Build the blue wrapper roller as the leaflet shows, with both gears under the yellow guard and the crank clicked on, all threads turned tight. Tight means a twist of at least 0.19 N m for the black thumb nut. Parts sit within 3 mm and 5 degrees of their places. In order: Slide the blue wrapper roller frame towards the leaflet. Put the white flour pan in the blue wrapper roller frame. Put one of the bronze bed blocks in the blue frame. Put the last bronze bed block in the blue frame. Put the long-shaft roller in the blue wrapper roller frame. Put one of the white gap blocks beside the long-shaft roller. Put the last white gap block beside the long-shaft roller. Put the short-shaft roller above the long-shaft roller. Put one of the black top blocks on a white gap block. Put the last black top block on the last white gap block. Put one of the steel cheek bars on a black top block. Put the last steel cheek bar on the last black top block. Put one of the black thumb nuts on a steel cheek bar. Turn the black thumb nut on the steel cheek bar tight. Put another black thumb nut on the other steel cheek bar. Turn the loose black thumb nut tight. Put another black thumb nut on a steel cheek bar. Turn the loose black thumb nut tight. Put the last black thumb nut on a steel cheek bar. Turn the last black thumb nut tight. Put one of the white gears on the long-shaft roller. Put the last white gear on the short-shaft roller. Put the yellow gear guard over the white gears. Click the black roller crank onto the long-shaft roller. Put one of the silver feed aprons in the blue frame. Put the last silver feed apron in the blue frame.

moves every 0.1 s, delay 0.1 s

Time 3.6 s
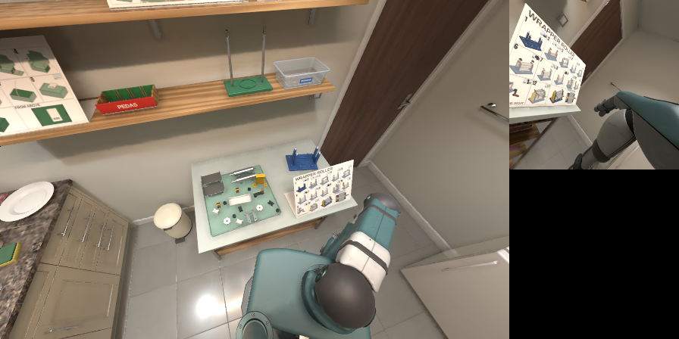C554 R592735301531588536564453560096t515488623i521606624m504606625e604639307

hold
R507497507
R519491519
R530486530
R535483536
R538482538
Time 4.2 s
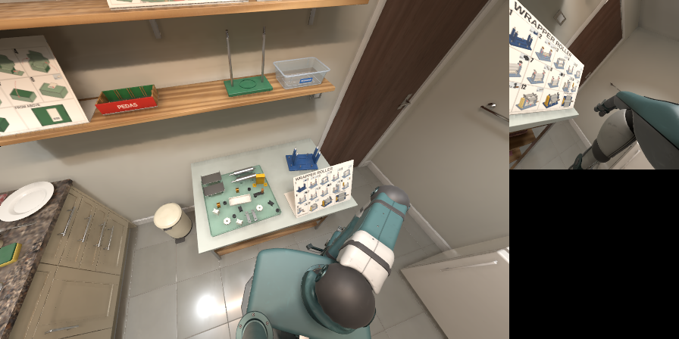C554 R601731310531588536564453560096t515488623i521606624m504606625e605629308

R539481539
R539481539
R539481539
R539481540
R539481540
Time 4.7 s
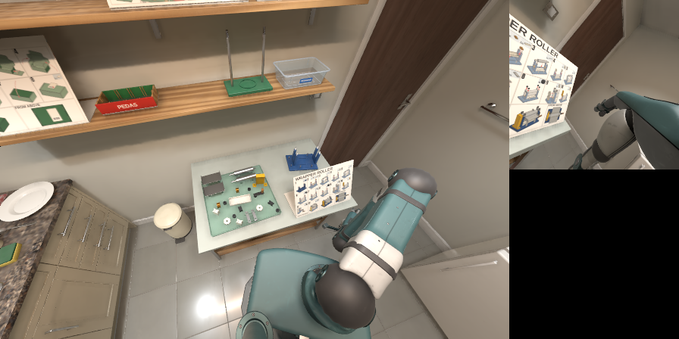C554 R621722331531588536564453560096t515488623i521606624m504606625e604605307

R532477536
R521470530500499500500
R499470528499495500500
R475478531498491501500
R459485533498488502500
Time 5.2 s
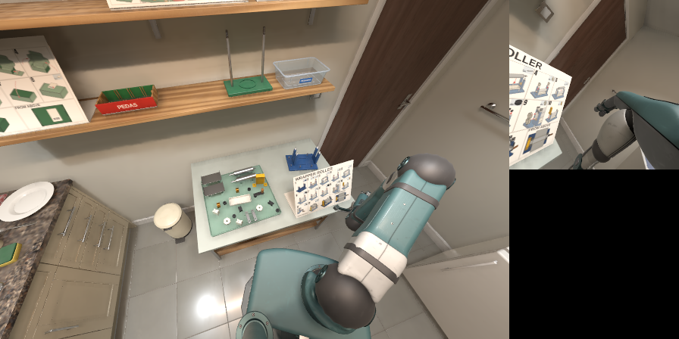C554 R630709348529588537562453564096t515488623i521606624m504606625e599589306

R454487534498487502500
R453487534498487502500
R452487533497487502500
R451486531497487501500
R449486529497487501500
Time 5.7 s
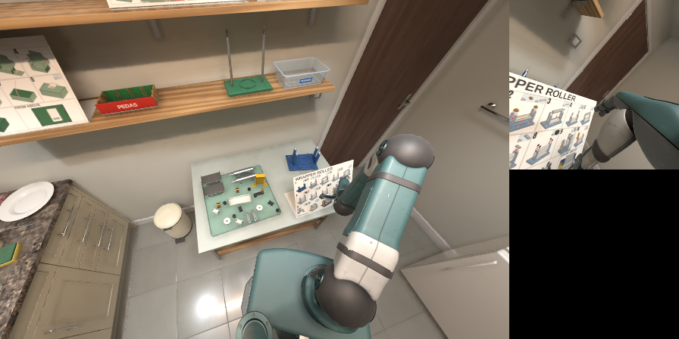C554 R606702365518591537547459578096t515488623i521606624m504606625e583579312

R448486526498487501500
R447486524498488502500
R445486521497488502500
R444487518497487501500
R443487514497487500500
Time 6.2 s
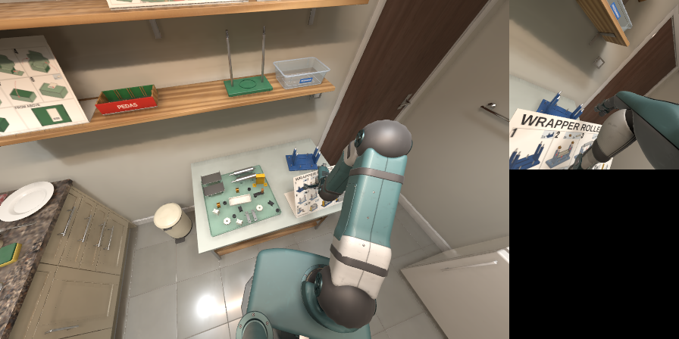C554 R579695377508593536529464589096t515488623i521606624m504606625e567571314

R442487512497487501500
R442486509497488501500
R442486506497488501500
R442487503497487500500
R441487501497487500500
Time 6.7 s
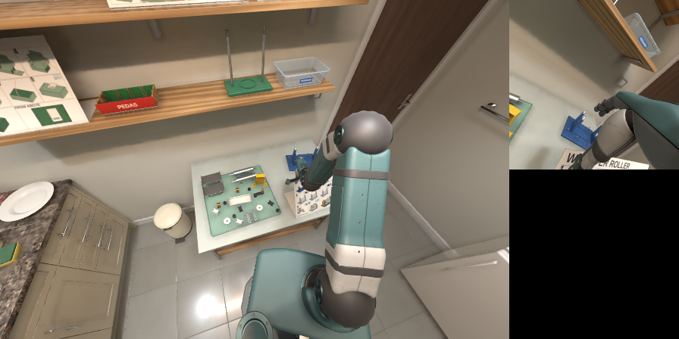C554 R550688382500595531508469595096t515488623i521606624m504606625e551564311

R441487498497488501500
R441486495497488501500
R441486493497487500500
R442487490497487500500
R442487488497487500500
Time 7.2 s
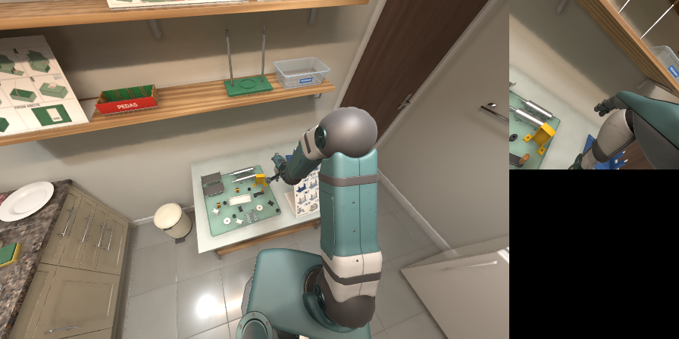C554 R521681379495597526487474596096t515488623i521606624m504606625e538558305

R443486486497487500500
R443486483497487500500
R444487480498488500500
R445487478498487499500
R446487475497487499500
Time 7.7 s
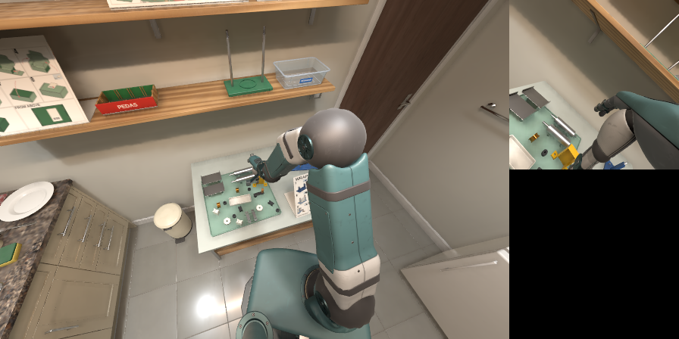C554 R492675371491598519465479591096t515488623i521606624m504606625e527553296

R447486473497488499500
R448486471497488499500
R450486468497488499500
R452487466497487499500
R454487463498487498500
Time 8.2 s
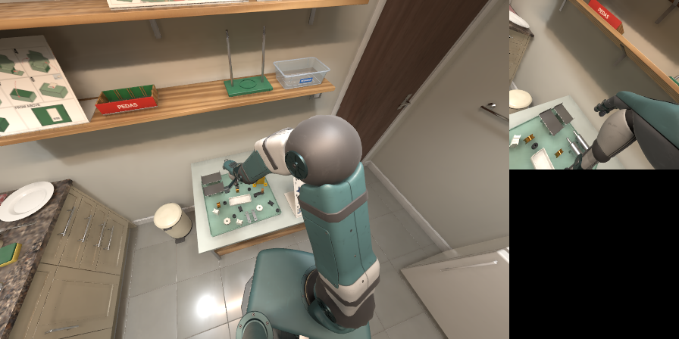C554 R467668356490599512445484582096t515488623i521606624m504606625e520549286

R456487460498487498500
R459486457497488498500
R463485453497488498500
R469485450498488498500
R475486447498488498500
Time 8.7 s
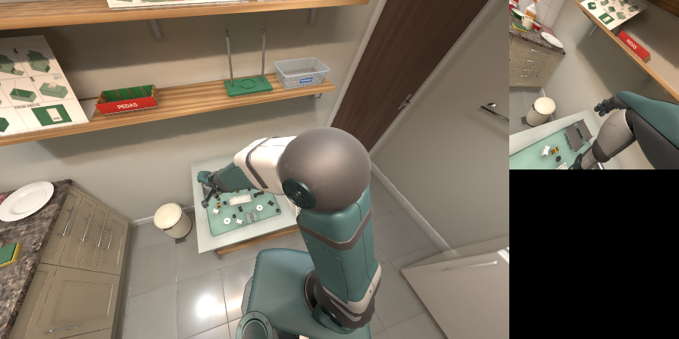C554 R447661334492599507427490568096t515488623i521606624m504606625e517545276

R481486444498488498500
R486486442498488498500
R491487441498488498500
R495487441498488497500
R497487440498488497500
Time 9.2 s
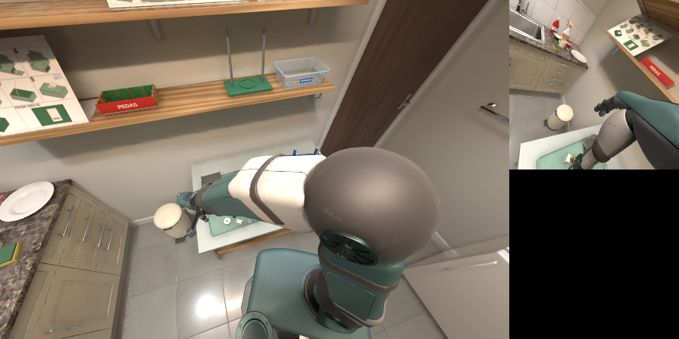C554 R440654306495600503414495551096t515488623i521606624m504606625e521540263

R498487440498487497500
R498489446498488497500
R498491454499490498500
R498494469499493499500
R499497484
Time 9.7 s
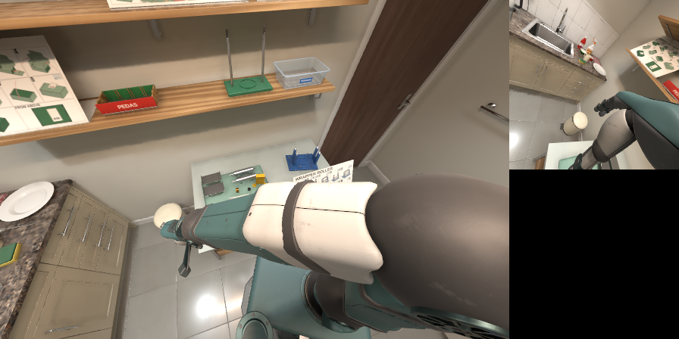C554 R439648281500600501405499532096t515488623i521606624m504606625e530537253

hold
hold
hold
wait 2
R500503500
R500507500e500507500
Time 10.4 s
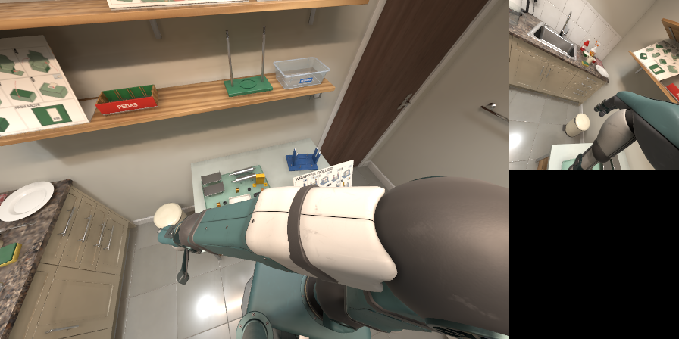C554 R439648278500600500405500531096t515488623i521606624m504606625e531537252

R500511500e501513500
R500515500e502518499
R500519500e500520500
R500524500e498522501
R500527500e496523501
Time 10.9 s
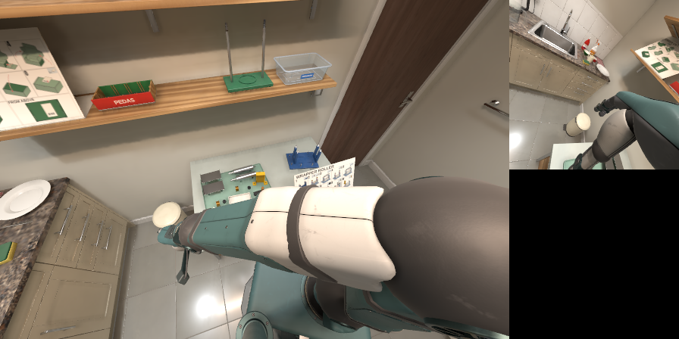C554 R439648278500600500405500531096t515488623i521606624m504606625e530537252

R500526500e497523501
R501524500e498522501
R501520500e500521500
R500520500e500521500
R500520500e501521500
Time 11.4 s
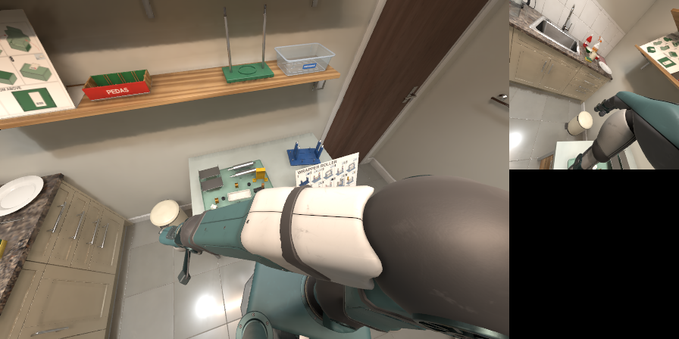C554 R439650278500600500405500531096t515488623i521606624m504606625e529537253

R500521500e500521500
R500520500e500521500
R500520500e501521500
R500521500e500522500
R500521500e500522500
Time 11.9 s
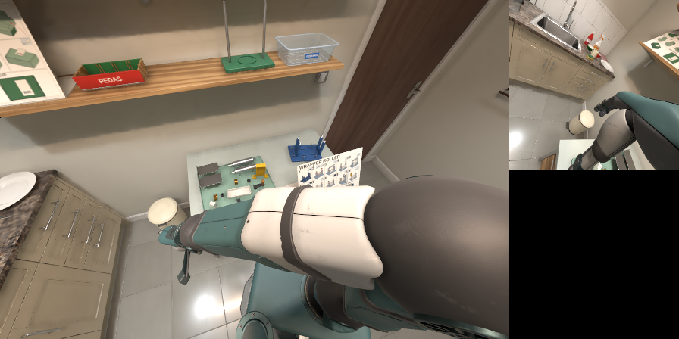C554 R439649278500600500405500531096t515488623i521606624m504606625e529537253

R500522500e500521500
R501521500e500521500
R501520500e501521500
R500521500e500521500
R500522500e499522500
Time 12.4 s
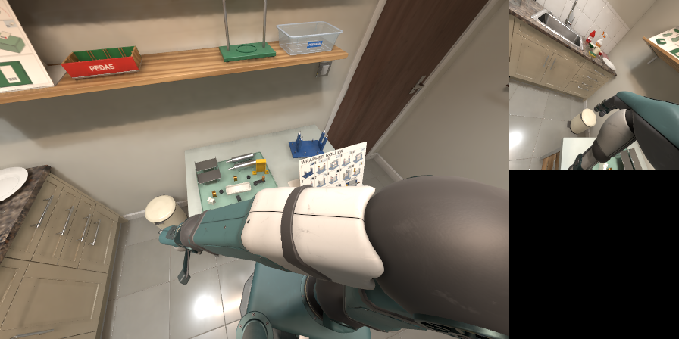C554 R439649278500600500405500531096t515488623i521606624m504606625e529537253

R500522500e499522500
R500521500e500521500
R500521500e500521500
R500520500e501521500
R500520500e501521500
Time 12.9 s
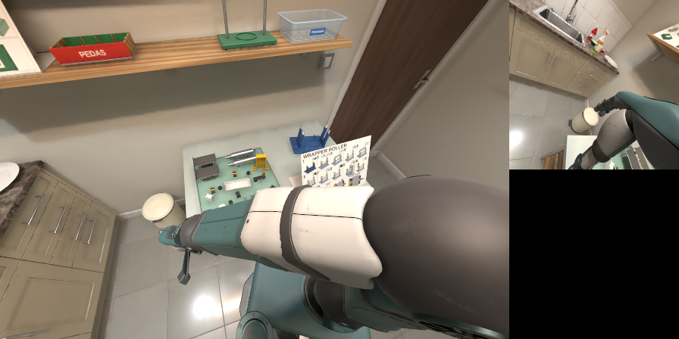C554 R439649278500600500405500531096t515488623i521606624m504606625e529537253

R501520500e501521500
R501521500e501521500
R500521500e500522500
R500519500e502521499
R500515500e504520498
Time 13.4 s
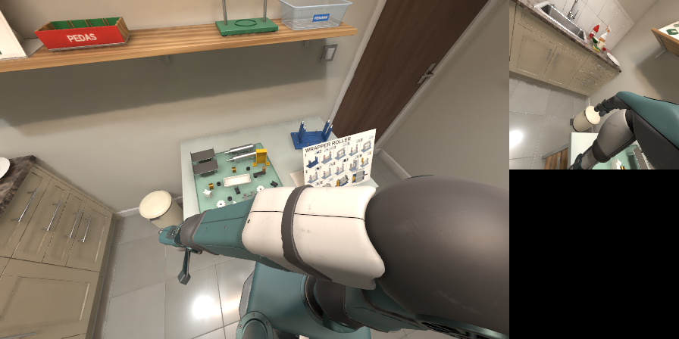C554 R439649278500600500405500531096t515488623i521606624m504606625e529537253

R500511500e504515499
R500506500e501508500
hold
hold
hold
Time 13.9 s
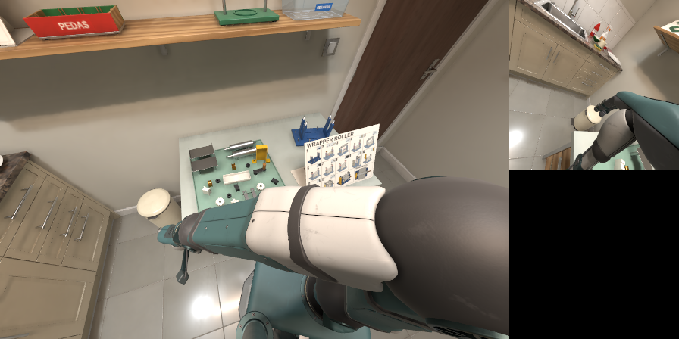C554 R439647278500600500405500531096t515488623i521606624m504606625e531537252

hold
B500500499
B500500494
B500500486
B500500477
B500500470
B500500463
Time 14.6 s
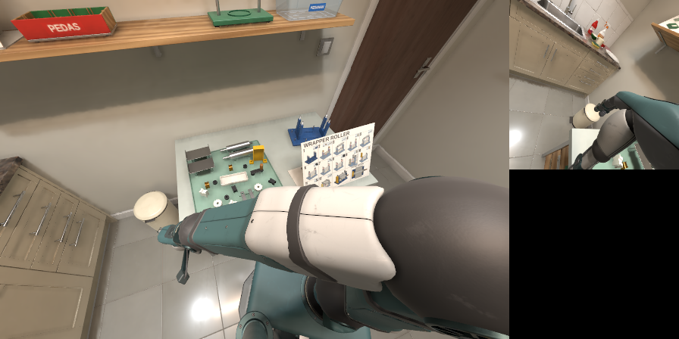C554 R439648278500600500405500531096t515488623i521606624m504606625e531537252

R501500500 B500500456
B500500449
B500500442
B500500436
R500500501 B500500431
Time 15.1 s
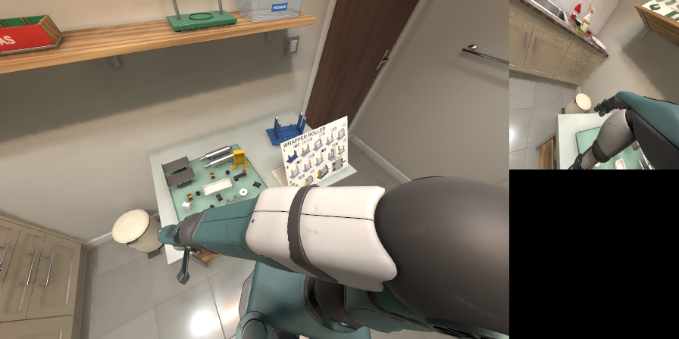C554 R439648278500600500405500531096t515488623i521606624m504606625e531537252

B500500427
B500500423
B500500420
B500500417
B500500414
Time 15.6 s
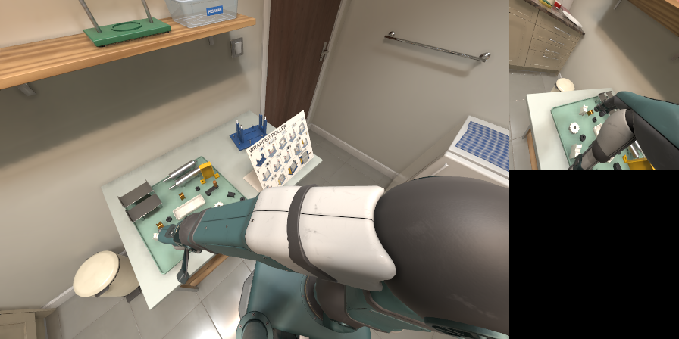C554 R439648278500600500405500531096t515488623i521606624m504606625e531537252

B500500413
B500500412
B500500412
B500500413
B500500415
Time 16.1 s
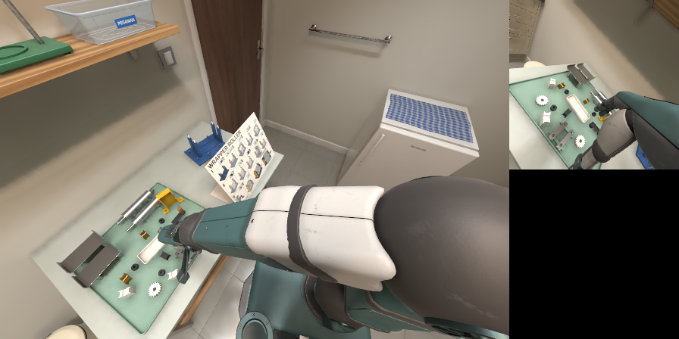C554 R439648278500600500405500531096t515488623i521606624m504606625e531537252

B500500417
B500500420
B500500424
B500500428
B500500434
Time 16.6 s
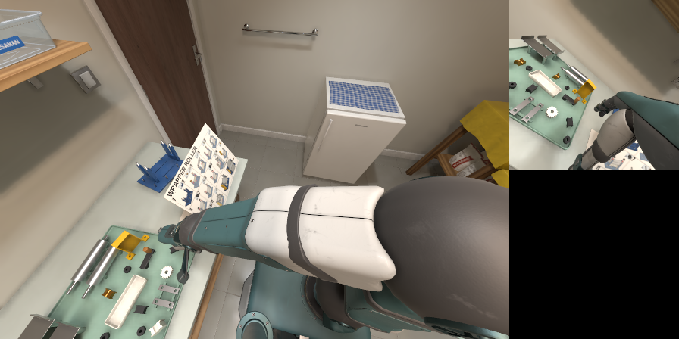C554 R439648278500600500405500531096t515488623i521606624m504606625e531537252

B500500440
B500500445
B500500451
B500500459
B500500466
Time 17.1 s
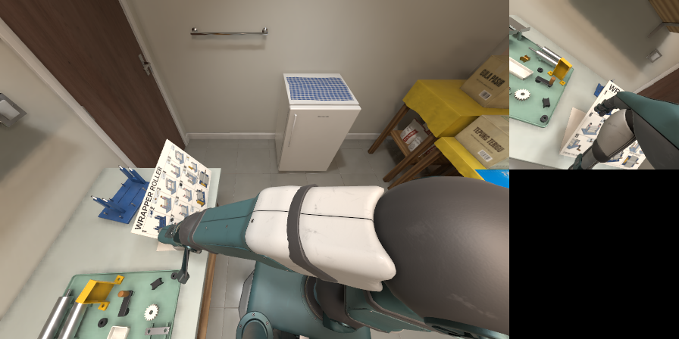C554 R439648278500600500405500531096t515488623i521606624m504606625e531537252

R500500499 B500500473
B500500481
B500500489
B498500496
B488500500
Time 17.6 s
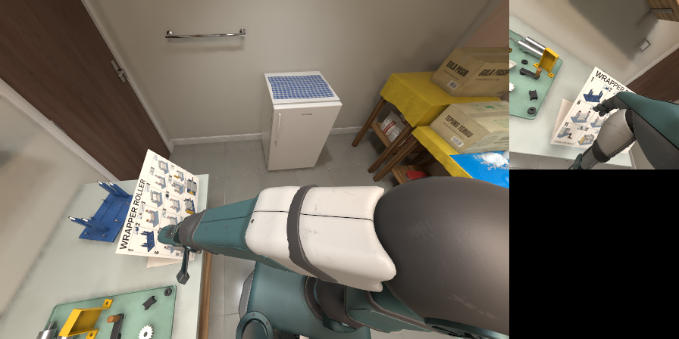C554 R439648278500600500405500531096t515488623i521606624m504606625e531537252

R500500499 B473500501
B458500501
B448500501
B442500501
B442500500
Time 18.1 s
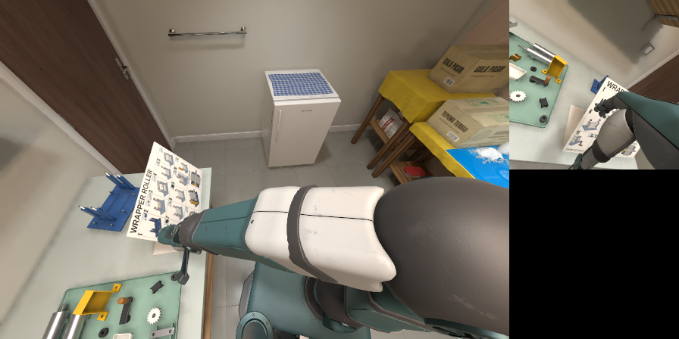C554 R439648278500600500405500531096t515488623i521606624m504606625e531537252

B448500500
B459500500
B473500500
B488500501
B498500510
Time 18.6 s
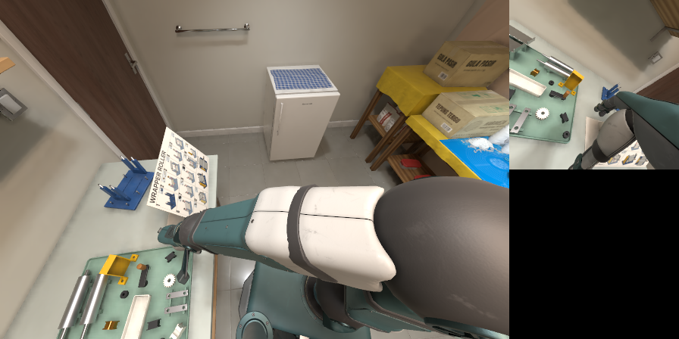C554 R439648278500600500405500531096t515488623i521606624m504606625e531537253

B501500526
R500500499 B501500544
B500500558
R500500499 B500500566
R500500500 B500500570
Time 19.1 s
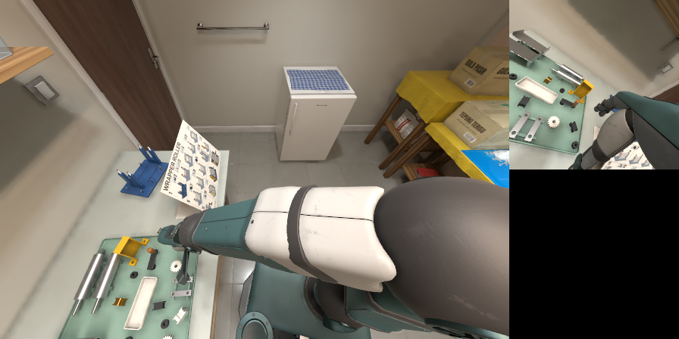C554 R439648278500600500405500531096t515488623i521606624m504606625e531537252

B500500568
B500500561
B500500549
B500500533
B500500515
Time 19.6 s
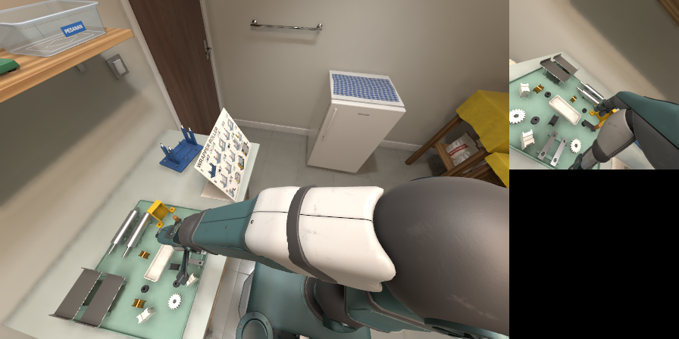C554 R439648278500600500405500531096t515488623i521606624m504606625e531537252

R501500501
hold
hold
hold
R501510507500502500500
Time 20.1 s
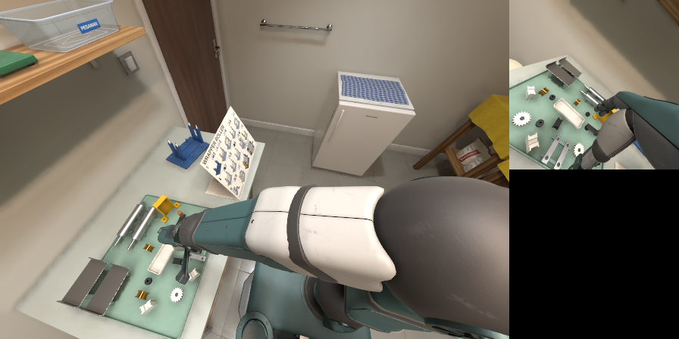C554 R439648278500600500405500531096t515488623i521606624m504606625e531537252

R503518514500504500500
R502514512
R501505505
hold
hold
